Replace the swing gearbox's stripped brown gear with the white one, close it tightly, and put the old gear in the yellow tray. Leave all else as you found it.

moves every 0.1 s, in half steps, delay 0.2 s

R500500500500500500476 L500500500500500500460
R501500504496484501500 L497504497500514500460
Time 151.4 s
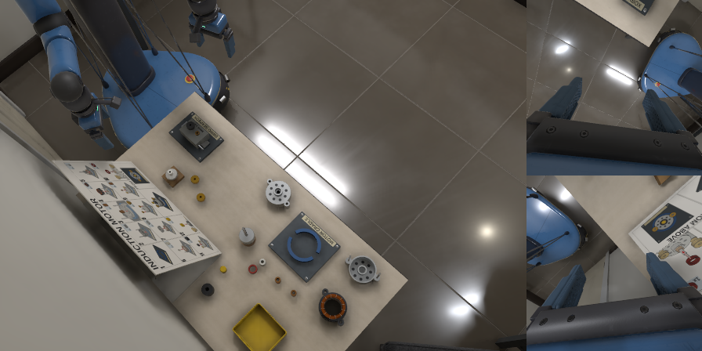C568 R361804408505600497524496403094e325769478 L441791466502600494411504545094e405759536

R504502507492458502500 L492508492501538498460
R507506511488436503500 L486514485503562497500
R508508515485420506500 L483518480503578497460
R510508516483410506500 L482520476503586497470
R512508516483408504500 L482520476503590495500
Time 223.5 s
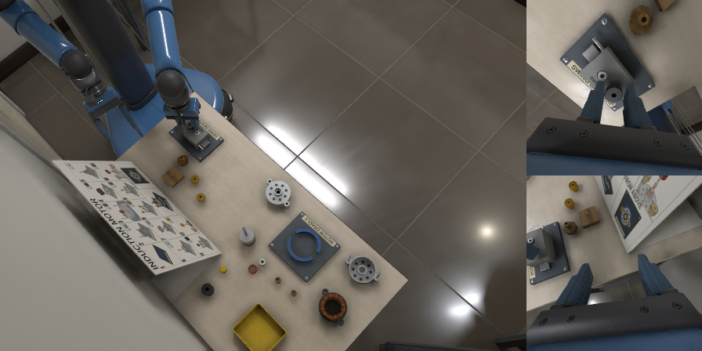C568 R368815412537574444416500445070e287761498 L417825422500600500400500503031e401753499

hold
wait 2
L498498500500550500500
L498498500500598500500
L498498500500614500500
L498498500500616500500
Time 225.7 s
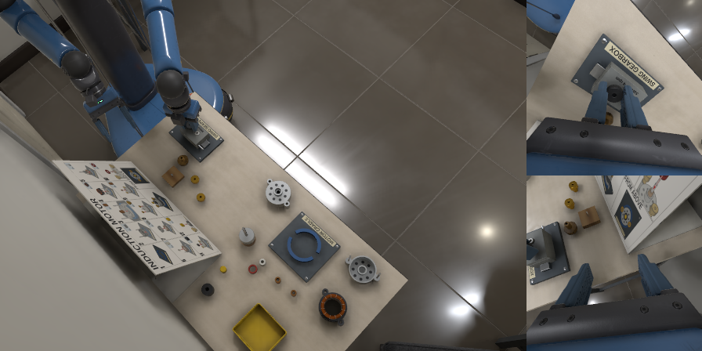C568 R368815412537574444416500445070e287761498 L417825422500600500588500452024e401754499

L498498500500616500500
L498498500500616500500
L498498500500616498500
L498498500500616498500
L498498500500616500500
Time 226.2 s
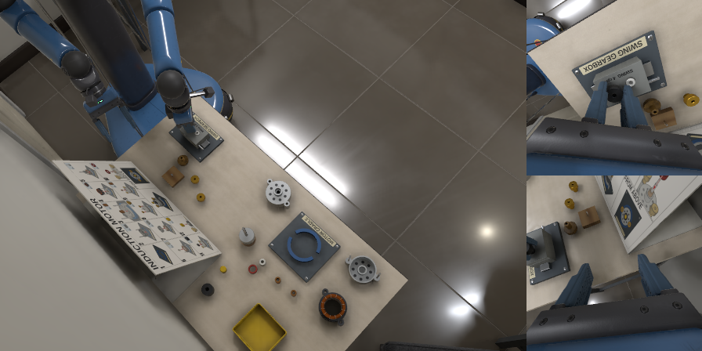C568 R368815412537574444416500445070e287761498 L417825422500600500495500400024e401754499

L498498500500616500500
L498498500500608500510
L498498500500568500507
hold
hold
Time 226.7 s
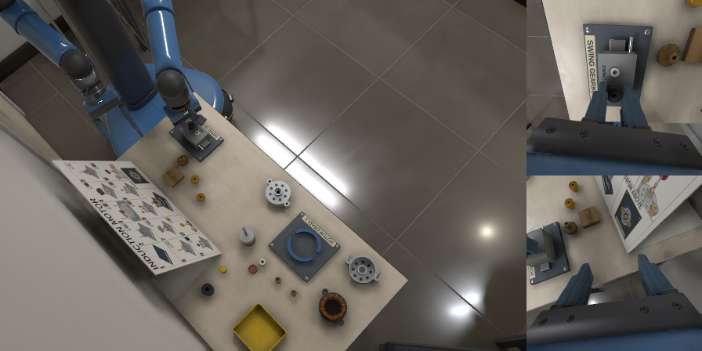C568 R368815412537574444416500445070e287761498 L417825422500600500410500456024e401754499

L500498500500500500500
hold
L500500500500492500500
L500500500500450500500
L500500500500406500500
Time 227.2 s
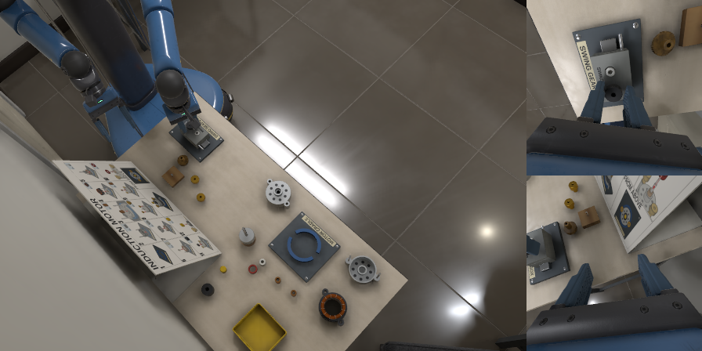C568 R368815412537574444416500445070e287761498 L417825421500600500410500457031e401754499

L500500502500386500500
L500500502500384500500
L500500500500384500500
L500500500500384500500
L500500500500384502500
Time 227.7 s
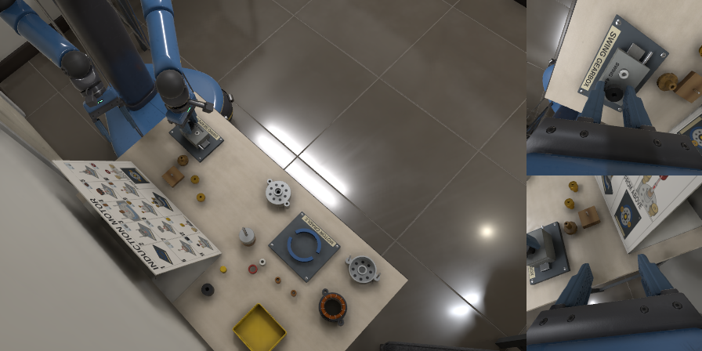C568 R368815412537574444416500445070e287761498 L417825422500600500480500402031e401754499

L500500500500384502500
L500498500500384500500
L500498500500384500500
L500500500500384500500
L500500500500384500500
